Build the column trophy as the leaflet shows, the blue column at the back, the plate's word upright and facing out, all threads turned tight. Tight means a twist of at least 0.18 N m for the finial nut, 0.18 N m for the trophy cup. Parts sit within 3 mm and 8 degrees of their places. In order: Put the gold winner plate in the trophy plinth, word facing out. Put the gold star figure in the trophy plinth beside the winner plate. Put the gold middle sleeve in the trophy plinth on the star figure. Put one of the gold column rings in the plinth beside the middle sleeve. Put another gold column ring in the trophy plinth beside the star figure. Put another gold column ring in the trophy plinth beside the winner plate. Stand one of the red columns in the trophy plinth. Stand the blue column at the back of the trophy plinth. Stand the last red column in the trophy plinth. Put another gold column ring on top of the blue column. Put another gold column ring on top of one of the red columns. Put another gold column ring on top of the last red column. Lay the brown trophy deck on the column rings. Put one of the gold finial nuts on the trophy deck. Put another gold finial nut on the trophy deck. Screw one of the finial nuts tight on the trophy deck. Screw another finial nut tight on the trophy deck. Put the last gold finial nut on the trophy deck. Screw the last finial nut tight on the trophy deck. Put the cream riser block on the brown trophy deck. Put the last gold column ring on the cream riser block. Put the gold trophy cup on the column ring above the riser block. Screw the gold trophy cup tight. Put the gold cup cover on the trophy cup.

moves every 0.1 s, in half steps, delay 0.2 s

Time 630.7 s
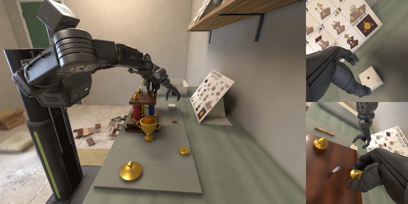C522 R494561435499600498565502576019t513522604i521553606m504553605r491536547l482535543e444504353 L531589488498600492403500523063t512499605i520423605m505423606r492466556l482467550e449521535

R498498499499654496500t504517495i497488496e508454612
R498498499499654496500
R498500499497656497500e515488635
R496500499497656497500e507492645
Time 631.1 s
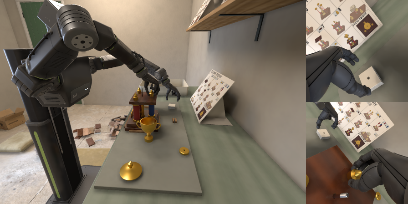C522 R494561435498600500600502507018t512523604i521553606m505554605r491536547l482535543e441489367 L531589488498600492403500523063t512499605i520423605m505423606r492466556l482467550e449521535

R496500499497650497500t502514496i499490497m500493497e493490655
R494498502497614497500t501506499i500497499m500498499e491496623
R496498501t500501500i500501500m500501500
Rt501499500i499502500m500501500
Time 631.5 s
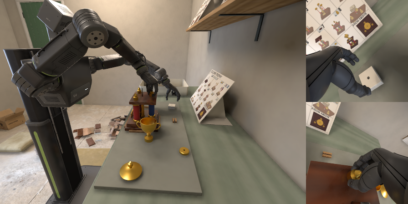C522 R494561435499600501574501433019t513522604i521552606m505553605r491536547l482535543e442487387 L531589488498600492403500523063t512499605i520423605m505423606r492466556l482467550e449521535

R496500499500504500500t501498500i499502500m500501500
R496500499500460500500t501498500i499502500m500502500e508504462
R498500499500414500500t500496500i500506500m500505500r500500501l500500501
R497500497500376500500i500508499m500506499r500499503l500499503
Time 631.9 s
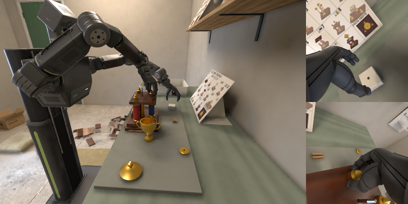C522 R494561435500600500560500420024t513520604i520555606m505556606r491536547l482535543e441486396 L531589488498600492403500523063t512499605i520423605m505423606r492466556l482467550e449521535

R495500497500354500500t500498500i500505499r500497504l501498503e509526354
R493498498500346500500i500501500m501501500r500499505l500499503e513552339
R496498499502344499500i500499500
R497496497502344499500t500501500r500500502l500500501
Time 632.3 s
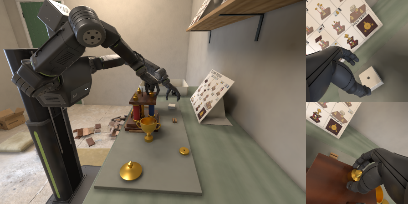C522 R494561435499600500595501470033t513517604i520562605m505562605r491534550l482533545e442486382 L531589488498600492403500523063t512499605i520423605m505423606r492466556l482467550e449521535

R499498496504342499500r500500502l500500501
R499498496503342497500l500500501
R501496496505344496500r500500502l500500501
R503496497506344498500l501500501
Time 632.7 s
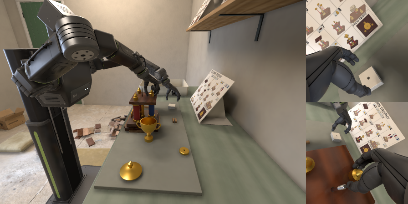C522 R494561435497600498586503551031t513518604i520561605m506561605r491534554l481533547e443496359 L531589488498600492403500523063t512499605i520423605m505423606r492466556l482467550e449521535

R503498497506344498500l501500501e540618508
R499498498506342500500l500500501e547594549
R496498501507346502500t500502500i500498500m500498500l500499502e548564582
R495496504507382502500t500508500i500492500m500492500
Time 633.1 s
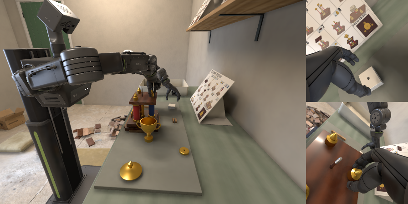C522 R495561435500600497522503597031t513518604i520561605m506561605r491534555l482533548e447513352 L531589488498600492403500523063t512499605i520423605m505423606r492466556l482467550e449521535

R495498504507428502500t500502500i500498500m500499500
Rt500507499i499497499m499497499r500500499l501500499
R496498499502494501500t501512496i499496498m499496497r500500497l501500498
R498498499500540500500t501517495i499493498m500493497e489484474
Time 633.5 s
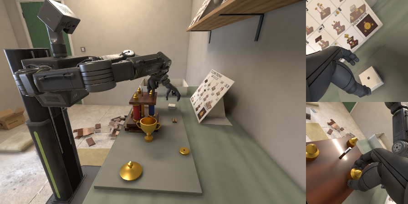C522 R495561435500600500464500593024t513521605i520557605m506557605r491534555l482532550e453521362 L531589488498600492403500523063t512499605i520423605m505423606r492466556l482467550e449521535

R498498499498588501500m500494498l501500498
R496498499500626500500t501516495i499493498m500494498r500500498l501500498e458432431
R496498499502644499500i499492498r500500498
R496496501504650499500m500494498r500500498l500500498
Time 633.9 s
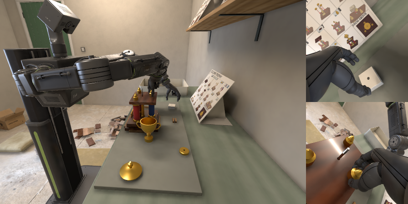C522 R495561435500600498486502599020t513524604i520556605m505555604r492534552l483532547e452520359 L531589488498600492403500523063t512499605i520423605m505423606r492466556l482467550e449521535

R496496501504650499500r500500498l500500498e447350527
R496496501504648499500
R496496501504648499500t503516495m500494499r500501498l500501498
R498496501503650497500e475406613
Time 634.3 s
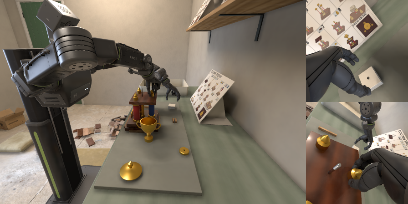C522 R494561435499600498560502580019t512524604i520555604m505555604r492534550l482532545e444503354 L531589488498600492403500523063t512499605i520423605m505423606r492466556l482467550e449521535

R498496501501654496500e506462602
R500496500501658496500e523496604
R500496500499658496500t505516495m500493497r500501499l500501500
R500498500499658496500e521512629
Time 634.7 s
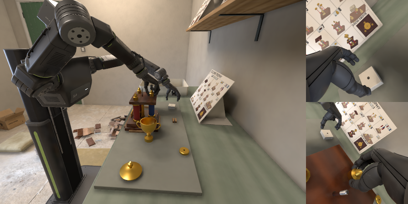C522 R494561435498600500599502513019t511524604i520555605m505555605r492534548l482533543e439485368 L531589488498600492403500523063t512499605i520423605m505423606r492466556l482467550e449521535

R498498501498656499500e507508645
R496498501498626499500e496502628
R496496501498580499500i499495499m499496499r499501499l500501499
hold
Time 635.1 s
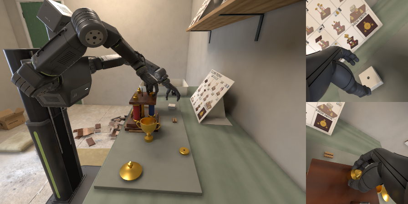C522 R494561435500600501577501436019t512522604i520554604m505554604r492535548l482534543e442486386 L531589488498600492403500523063t512499605i520423605m505423606r492466556l482467550e449521535

hold
hold
hold
Rt505516495
